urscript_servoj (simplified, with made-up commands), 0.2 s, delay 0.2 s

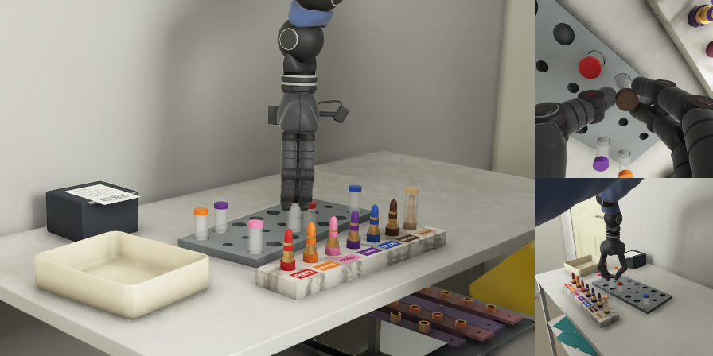R joints 117 21 -122 106 -59 20 53, 732 -31 87, -3 7 -100, -51 86 7, 14, tips 0 -19 176, 15 17 178, -15 18 178. Torso joints 570. Camera 67 1276 472, 47 -85 -24, -87 -49 2
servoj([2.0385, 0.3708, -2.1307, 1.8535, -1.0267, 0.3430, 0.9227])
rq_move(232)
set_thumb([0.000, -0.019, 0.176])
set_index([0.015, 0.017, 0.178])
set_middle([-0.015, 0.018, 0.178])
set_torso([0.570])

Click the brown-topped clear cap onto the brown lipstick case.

servoj([2.1263, 0.4778, -2.0916, 2.0400, -1.0611, 0.3604, 1.0006])
rq_move(255)
set_thumb([0.000, -0.012, 0.174])
set_index([0.015, 0.011, 0.176])
set_middle([-0.015, 0.011, 0.176])
